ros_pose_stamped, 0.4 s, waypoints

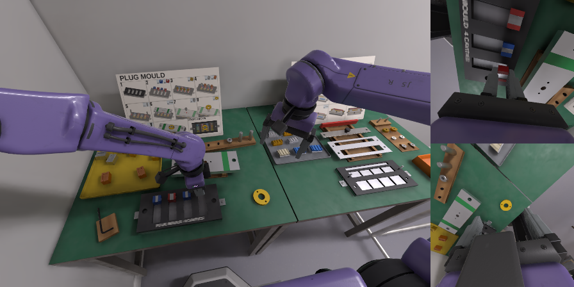R 420 -255 221, 0 0 -100, -65 -76 0, 94. L 404 -7 70, 0 -8 -100, 100 3 0, 21. Base. Camera 127 -14 596, 66 -11 -74, -17 -99 0
right_pose: {position: {x: 0.4196, y: -0.2551, z: 0.2207}, orientation: {x: -0.939, y: 0.344, z: -0.002, w: 0.000}}
right_gripper: {position: 0.0940}
left_pose: {position: {x: 0.4044, y: -0.0067, z: 0.0701}, orientation: {x: 0.697, y: 0.715, z: -0.030, w: 0.029}}
left_gripper: {position: 0.0214}
base: {forward: 0.0000, left: 0.0000, turn_left: 0.000}

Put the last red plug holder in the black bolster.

right_pose: {position: {x: 0.4198, y: -0.2547, z: 0.2206}, orientation: {x: -0.939, y: 0.344, z: -0.002, w: 0.000}}
left_pose: {position: {x: 0.4026, y: -0.0105, z: 0.0639}, orientation: {x: 0.710, y: 0.703, z: -0.033, w: 0.032}}
left_gripper: {position: 0.0004}
